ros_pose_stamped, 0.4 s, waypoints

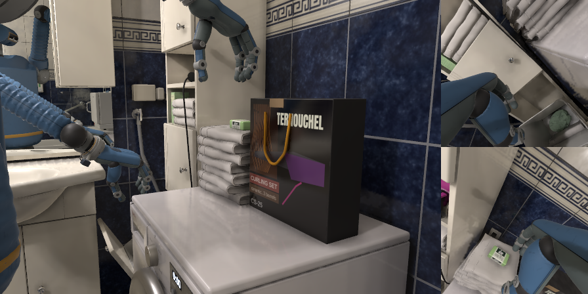R 687 -370 1225, 2 -1 -100, 70 -72 2, 94, tips 27 15 198, 37 135 200, 7 135 200, -22 135 194. L 804 33 793, 32 4 -95, -74 64 -22, 58, tips 26 -33 198, 37 -117 199, 7 -116 199, -22 -117 194. Camera -277 -683 1161, 94 31 -15, 31 -95 0
right_pose: {position: {x: 0.6867, y: -0.3701, z: 1.2247}, orientation: {x: 0.926, y: 0.377, z: 0.008, w: 0.007}}
right_gripper: {position: 0.0938}
right_thumb: {thumb_x: 0.0266, thumb_y: 0.0151, thumb_z: 0.1980}
right_index: {index_x: 0.0369, index_y: 0.1346, index_z: 0.1996}
right_middle: {middle_x: 0.0071, middle_y: 0.1351, middle_z: 0.1997}
right_ring: {ring_x: -0.0219, ring_y: 0.1352, ring_z: 0.1937}
left_pose: {position: {x: 0.8036, y: 0.0334, z: 0.7928}, orientation: {x: -0.421, y: 0.892, z: -0.049, w: 0.156}}
left_gripper: {position: 0.0579}
left_thumb: {thumb_x: 0.0262, thumb_y: -0.0327, thumb_z: 0.1981}
left_index: {index_x: 0.0368, index_y: -0.1165, index_z: 0.1994}
left_middle: {middle_x: 0.0071, middle_y: -0.1165, middle_z: 0.1995}
left_ring: {ring_x: -0.0219, ring_y: -0.1173, ring_z: 0.1937}

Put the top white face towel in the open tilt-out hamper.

right_pose: {position: {x: 0.6519, y: -0.3591, z: 1.2500}, orientation: {x: 0.926, y: 0.377, z: 0.000, w: -0.001}}
right_gripper: {position: 0.0941}
right_thumb: {thumb_x: 0.0267, thumb_y: 0.0155, thumb_z: 0.1979}
right_index: {index_x: 0.0369, index_y: 0.1348, index_z: 0.1996}
right_middle: {middle_x: 0.0071, middle_y: 0.1353, middle_z: 0.1998}
right_ring: {ring_x: -0.0219, ring_y: 0.1354, ring_z: 0.1937}
left_pose: {position: {x: 0.8014, y: 0.0345, z: 0.8014}, orientation: {x: -0.418, y: 0.895, z: -0.042, w: 0.148}}
left_gripper: {position: 0.0583}
left_index: {index_x: 0.0368, index_y: -0.1158, index_z: 0.1993}
left_ring: {ring_x: -0.0218, ring_y: -0.1172, ring_z: 0.1937}
